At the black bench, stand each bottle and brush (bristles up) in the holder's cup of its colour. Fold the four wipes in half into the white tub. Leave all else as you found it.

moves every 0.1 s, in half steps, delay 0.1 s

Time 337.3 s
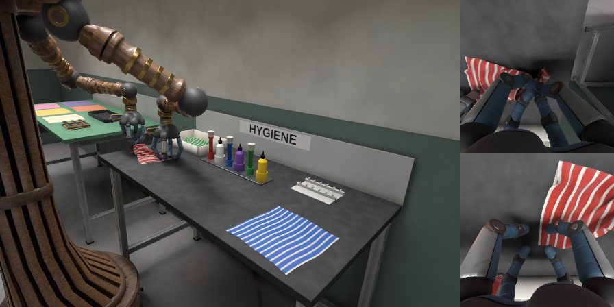C519 R425625595500600501502499600054t500463679i537500679m500537679r463500679e470538502 L373615619500600500400500502000t500501676i515499671m505487668r494491682e278535659

L493518495
Rm501503501 L493514495
L496510497
hold
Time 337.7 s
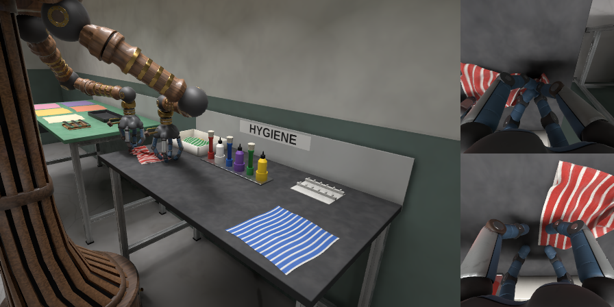C519 R425625595500600501502499600054t500463679i537500679m500537679r463500679e470537502 L372620618500600500400500502000t500501676i515499671m505487668r494491682e276536658

L499500498
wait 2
R499500498i503502502
R499496498 L501498497
R495490498
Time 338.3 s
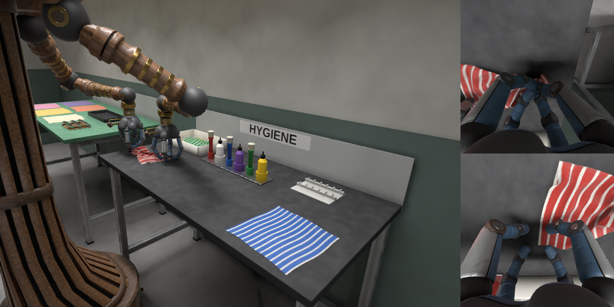C519 R425625595500600500502500600055t500463679i537500679m501538679r463500679e470537502 L371620618500600500400500502000t500501676i515499671m505487668r494491682e276536658

R491486500m500499500 L503496496
R488488502i499499499m499498500 L503496498
R485494502i498498499 L503498496
R485502502 L503498496
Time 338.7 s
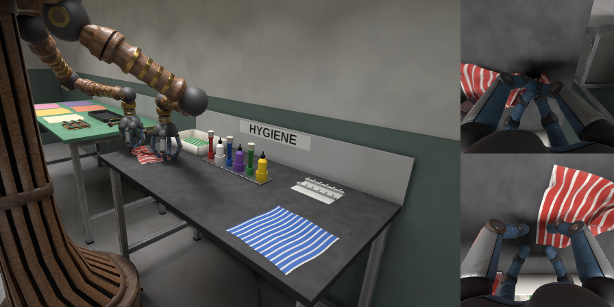C519 R423623596500600500502500600055t500463679i538501680m500538679r463500679e470537504 L372620618500600500400500502000t500501676i515499671m505487668r494491682e276536658

R489506501i499499499m500499499 L503496496
R494510501
R497510499 L503498496
R499508498
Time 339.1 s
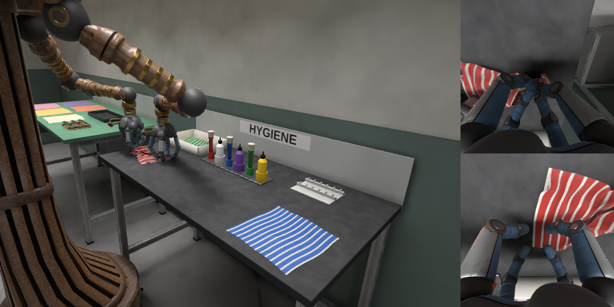C519 R421624597500600500502500600054t500463679i537500679m500537679r463500679e469538505 L373620617500600500400500502000t500501676i515499671m505487668r494491682e277537658

R499504498
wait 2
Rr500501500
Rt500505500i496500501m500496501r505500500
L502498499
Rt500505500i495500500m500495500r505500500
